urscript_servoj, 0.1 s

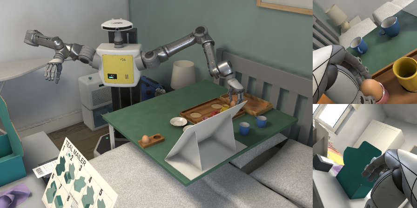R joints 144 108 -117 144 -128 61 -102, 497 -302 262, 58 -1 -81, 81 -2 58, 69, tips 12 8 134, 25 94 136, 7 93 135, -11 94 131. L joints 63 129 -96 110 71 -34 61, 357 788 82, -1 0 -100, -68 -73 0, 28, tips 14 -26 134, 26 -71 136, 7 -69 135, -11 -46 62. Torso joints 555. Base. Camera 2108 469 978, -88 -9 -47, -10 100 -1
servoj([2.5096, 1.8930, -2.0504, 2.5116, -2.2405, 1.0609, -1.7736]) # right
rq_move(85) # right
set_thumb([0.012, 0.008, 0.134]) # right
set_index([0.025, 0.094, 0.136]) # right
set_middle([0.007, 0.093, 0.135]) # right
set_ring([-0.011, 0.094, 0.131]) # right
servoj([1.1067, 2.2562, -1.6751, 1.9220, 1.2445, -0.5997, 1.0642]) # left
rq_move(185) # left
set_thumb([0.014, -0.026, 0.134]) # left
set_index([0.026, -0.071, 0.136]) # left
set_middle([0.007, -0.069, 0.135]) # left
set_ring([-0.011, -0.046, 0.062]) # left
set_torso([0.555])
set_base([0.000, 0.000, 0.0000])

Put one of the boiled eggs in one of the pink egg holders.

set_thumb([0.012, 0.009, 0.134]) # right
set_middle([0.007, 0.094, 0.136]) # right
servoj([1.1042, 2.2528, -1.6836, 1.9210, 1.2331, -0.5898, 1.0748]) # left
rq_move(222) # left
set_thumb([0.012, -0.030, 0.133]) # left
set_index([0.025, -0.068, 0.135]) # left
set_middle([0.007, -0.068, 0.135]) # left
set_ring([-0.011, -0.045, 0.064]) # left
set_base([0.000, 0.000, -0.0003])
